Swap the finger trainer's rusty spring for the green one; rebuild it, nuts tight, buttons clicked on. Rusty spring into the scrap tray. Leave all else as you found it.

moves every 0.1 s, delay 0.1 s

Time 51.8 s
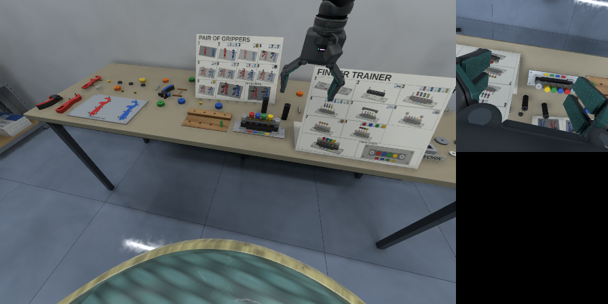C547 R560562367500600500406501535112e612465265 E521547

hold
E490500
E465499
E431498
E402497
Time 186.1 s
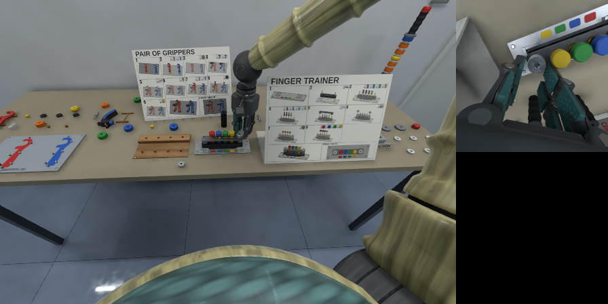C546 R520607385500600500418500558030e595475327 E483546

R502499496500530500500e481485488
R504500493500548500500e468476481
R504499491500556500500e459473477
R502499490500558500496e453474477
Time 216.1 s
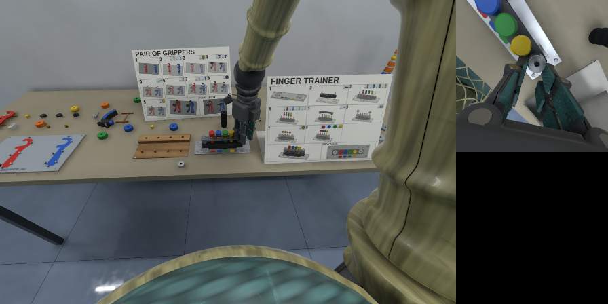C546 R521608377500600500574500567030e537456303 E483546

R505500507500451499500
R505500509501444499500e550505519
R502500509500442500500
R499500510500442500500
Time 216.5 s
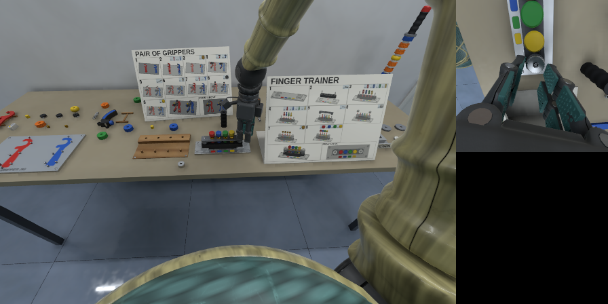C546 R522608381501600500498500600031e557458311 E483546

R497500510500443500500e548515521
R494500508500442500500e548518522
R494500507501446500500e543519521
R496500504501467500500e526512513
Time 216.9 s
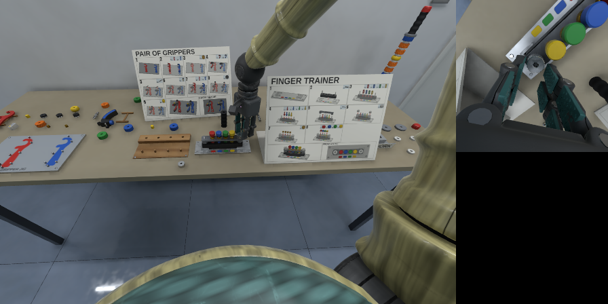C546 R520608385500600500422500563031e578465321 E483546

Re508504504
hold
hold
R501500500500501500482
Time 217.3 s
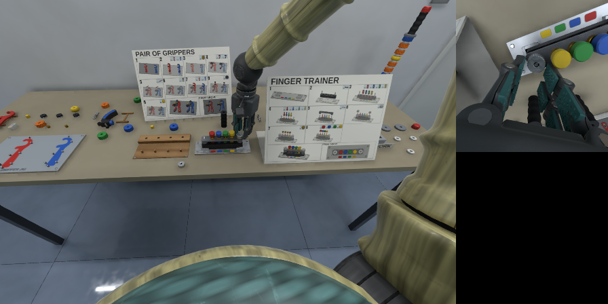C546 R520608385500600501417500555031e580466322 E483546

R500500499500503500500
R500500499500509500500
R501500498500514500500
R502500498500517500500
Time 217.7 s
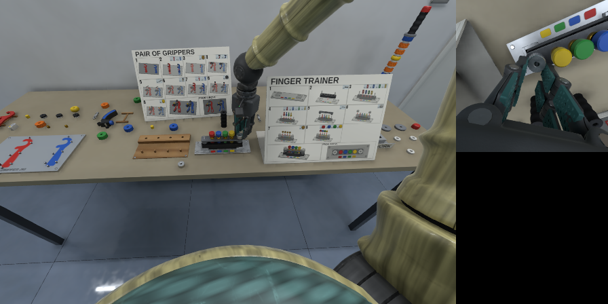C546 R521608385500600501424500565023e577465320 E483546

R502500497500518500500e487494494
R502500497500519500500
R501500497500519500500
R501499498500518500500
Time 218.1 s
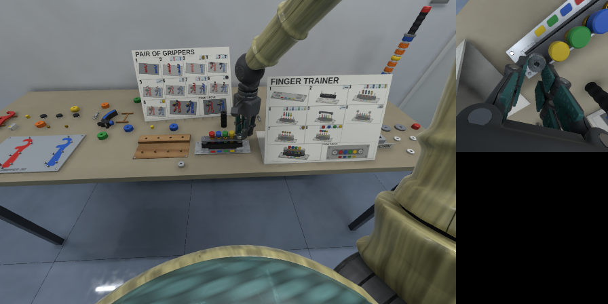C546 R521608384500600501443500582023e570462317 E483546

R501500497500518500500e487496494
R500500497500519500500
R500499497500519500500
R500499497500518500500
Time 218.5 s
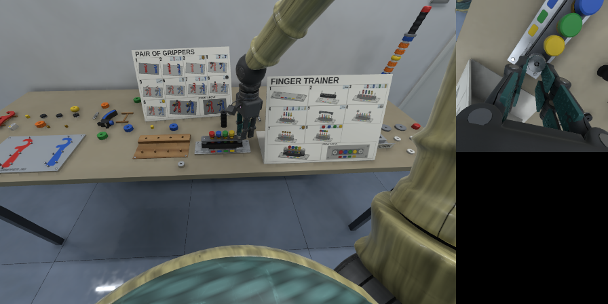C546 R522608383500600500468500595023e564459314 E483546

R500500497500519500500
R499500497500519500500
R499499497500518500500e487497494
R499499498500513500500
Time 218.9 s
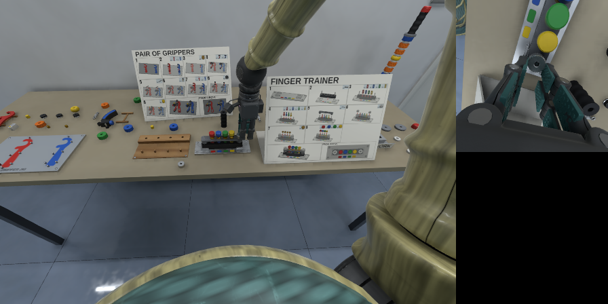C546 R522608381501600500496500600023e557458311 E483546

R499500499500508500500
R500500500500498500500
hold
hold
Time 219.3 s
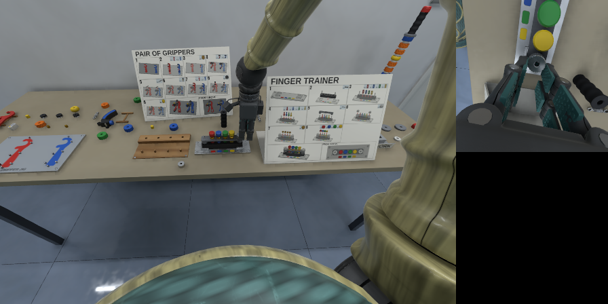C546 R523608381501600500502500600023e556457311 E483546

hold
hold
R499499499500507500500
R499499498500514501500
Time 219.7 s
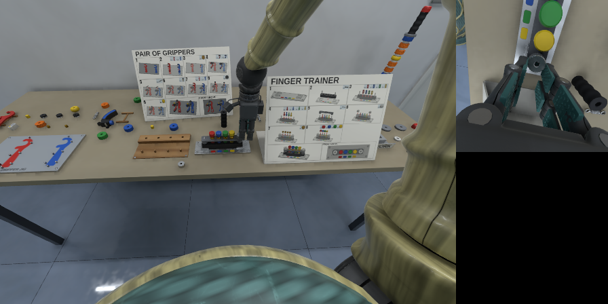C546 R522608380501600500506500600023e555457310 E483546

R498499498500517501500
R498499498501516500500
R499500499501510500500
hold
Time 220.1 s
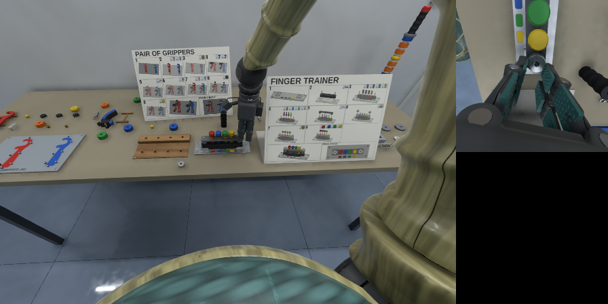C546 R522608379501600500525500597023e550456308 E483546

hold
R499499501500501500510
R499499501500501500509
hold
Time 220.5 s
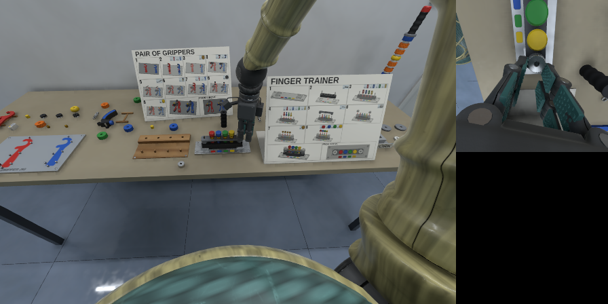C546 R522608380500600500526500597033e550456308 E483546

hold
hold
hold
R500491500e506497494
R499482499e508494488
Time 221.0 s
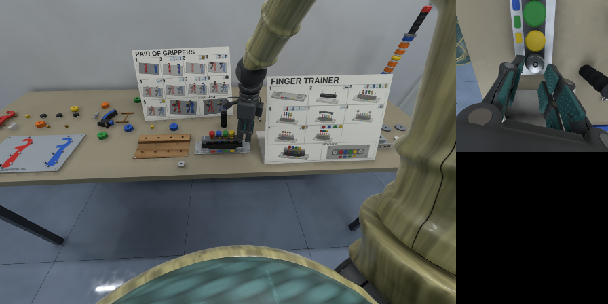C546 R522607380500600500527500596032e551456307 E483546

R494476497e504492483
R485475494500498500510e499492481
R471484489500495500500e490495486
R458495484500494500500e481498492
